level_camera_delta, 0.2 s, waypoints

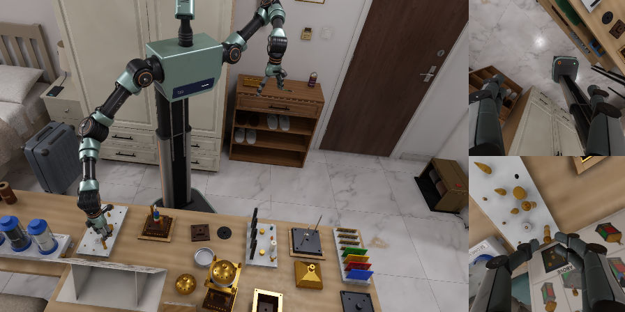R -480 1247 795, 1 100 0, 86 -1 -51, 24, tips 0 -21 146, 12 20 147, -12 20 147. L 250 796 1384, 0 100 0, -81 0 -59, 126, tips 0 75 145, 12 -74 147, -12 -74 147. Base. Camera 1377, 6 67 74, 100 -9 0

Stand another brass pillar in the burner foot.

R496503498500506501501t500500500i500501500m500501500 L501500501 B500500500
